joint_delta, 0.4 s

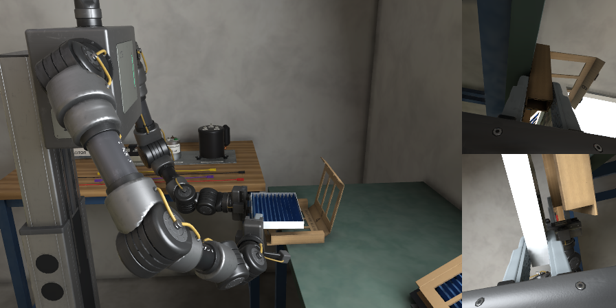R joints 32 39 -82 82 8 38 132, 469 -92 66, 26 96 0, 0 0 -100, 21. L joints 8 17 -63 77 48 6 -62, 529 122 15, 97 -24 0, -1 -1 100, 29. Torso joints 843. Base. Camera 339 -1095 602, 5 95 -31, 100 -6 -2

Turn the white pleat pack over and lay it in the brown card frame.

R522458492442474532498498 L500501500500497497501471 B500500500
